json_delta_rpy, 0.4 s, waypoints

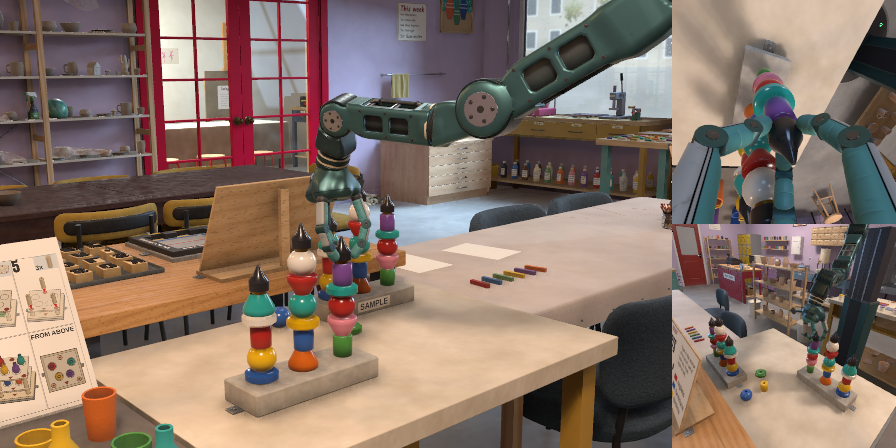R 547 309 235, -26 0 -97, -97 -3 26, 29, tips 0 -22 154, 20 11 154, -20 12 154. Base. Camera -686 928 549, 88 -44 -19, -45 -90 -1

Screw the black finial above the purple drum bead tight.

{"arm": {"position": {"x": -2.2, "y": -1.7, "z": -1.6}, "rotation": {"roll": -0.3, "pitch": 0.4, "yaw": -42.9}, "grip": 0.08, "thumb": {"thumb_x": 0.0, "thumb_y": 21.6, "thumb_z": -13.6}, "index": {"index_x": -27.2, "index_y": -15.7, "index_z": -20.2}, "middle": {"middle_x": 28.9, "middle_y": -16.5, "middle_z": -21.3}}, "base": {"forward": -0.1, "left": 0.0, "turn_left": 0.0}}
